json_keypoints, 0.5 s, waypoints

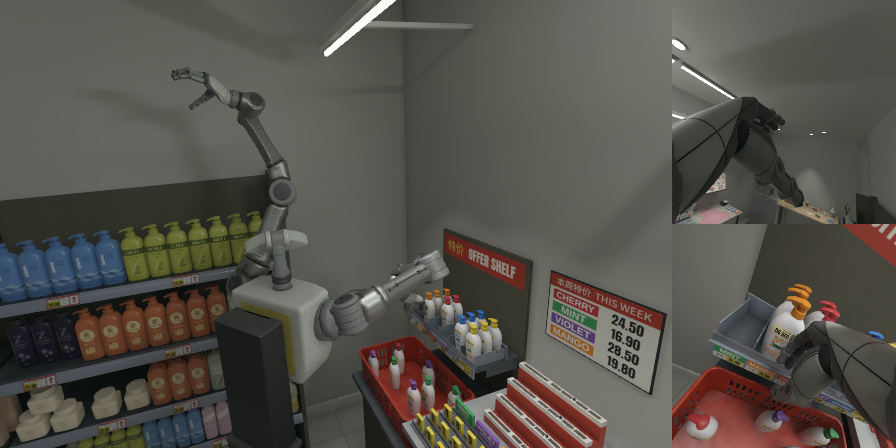R 722 -213 988, 15 2 -99, 72 -69 10, 34, tips 14 26 134, 25 76 135, 7 76 135, -11 44 71. L 61 357 2043, -63 76 -17, 57 29 -77, 104, tips 9 10 133, 25 -112 135, 6 -113 135, -11 -113 131. Base. Camera -729 -760 1855, 81 54 -25, 54 -84 -7
{"right": {"points": [704.5, -214.8, 1106.2, 702.9, -194.4, 984.9, 741.8, -231.5, 990.2], "thumb": [14.5, 25.5, 134.0], "index": [25.5, 75.7, 135.3], "middle": [7.1, 75.7, 135.0], "ring": [-11.0, 43.5, 71.2]}, "left": {"points": [136.2, 266.2, 2063.5, 96.4, 375.7, 1995.2, 25.8, 339.3, 2090.1], "thumb": [8.8, 10.0, 133.1], "index": [24.9, -112.4, 134.9], "middle": [6.5, -112.6, 135.3], "ring": [-11.3, -113.3, 131.3]}, "base": [0.0, 0.0, 0.000]}

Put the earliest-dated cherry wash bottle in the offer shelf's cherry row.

{"right": {"points": [700.4, -119.0, 923.1, 718.0, -95.6, 803.6, 736.5, -146.1, 808.7], "thumb": [14.8, 25.3, 134.0], "ring": [-11.0, 43.9, 70.5]}, "left": {"points": [135.2, 267.4, 2063.3, 95.4, 376.8, 1995.0, 24.8, 340.4, 2089.9]}, "base": [0.0, 0.1, 0.000]}
